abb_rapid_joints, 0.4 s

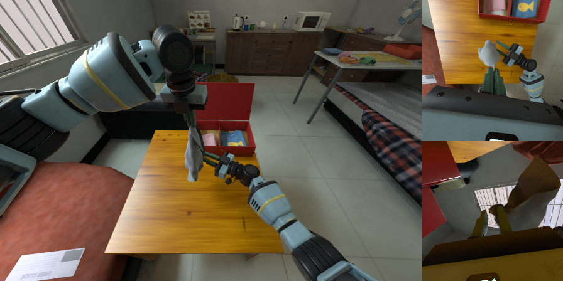R joints 58 5 -28 63 114 -41 -100, 624 27 721, 46 89 2, -89 46 0, 23. L joints 122 19 -72 85 83 -101 -125, 574 62 957, 13 -7 -99, -18 -98 5, 2. Torso joints 331. Base. Head 0 45. Camera 220 0 1233, 71 0 -71, 0 -100 0
T_ROB_R: MoveAbsJ [58.2,4.9,-28.2,62.8,114.4,-40.9,-100.0], vmax, fine, tool0;
T_ROB_R: g_MoveTo 22.6;
T_ROB_L: MoveAbsJ [122.0,18.8,-72.2,85.1,83.2,-100.9,-125.5], vmax, fine, tool0;
T_ROB_L: g_MoveTo 1.7;
Set_torso [330.6];
Set_base [0.0,0.0,0.0];
Set_head [0.1,45.1];

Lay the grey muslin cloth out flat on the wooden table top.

T_ROB_R: MoveAbsJ [59.5,4.3,-29.4,61.1,115.8,-40.2,-101.0], vmax, fine, tool0;
T_ROB_L: g_MoveTo 0.6;
Set_head [0.2,45.1];
